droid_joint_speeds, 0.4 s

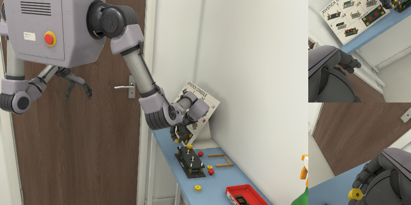R joints 1 26 89 61 -76 -71, 416 -343 873, 0 -1 -100, 40 91 0, 17, tips 15 29 124, 22 61 125, 5 60 126, -12 41 57, -27 38 53. L joints -17 -2 139 25 -94 -39, 320 189 1019, 0 0 -100, -70 72 0, 96, tips 15 12 123, 26 -105 124, 5 -106 125, -16 -106 122, -40 -102 103. Torso joints 615. Base. Camera -721 -684 1484, 87 37 -34, 41 -91 6

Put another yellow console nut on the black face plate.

[0.07, 0.23, 0.06, 0.30, -0.69, -0.73, 0.98, 0.000, 0.000, 0.000, 0.000, 0.000, 0.000, 0.000, 0.000, 0.000, 0.000, 0.000, 0.000, 0.000, 0.002, -0.004, 0.00, 0.00, 0.00, 0.00, 0.00, 0.00, 0.00, 0.000, 0.000, 0.000, 0.000, 0.000, 0.000, 0.000, 0.000, 0.000, 0.000, 0.000, 0.000, 0.000, 0.000, 0.000, 0.000, 0.000, 0.000, 0.000]
